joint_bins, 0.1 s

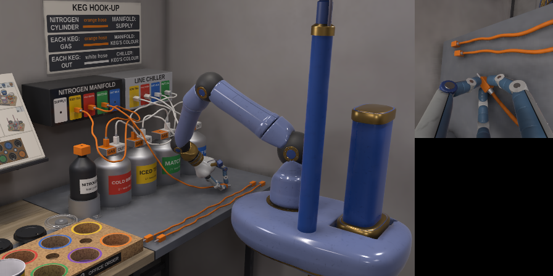R joints -11 55 -23 96 -26 56 -45, 452 -200 23, -38 -60 -71, 37 60 -71, 14, tips 0 -14 145, 14 7 146, -14 6 146. Torso joints 581. Base. Camera -568 1346 702, 56 -79 -26, -81 -58 2

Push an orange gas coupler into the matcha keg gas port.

128 124 128 129 127 131 126 0 128 130 126 125 126 126 131 126 126 128 128 128 128
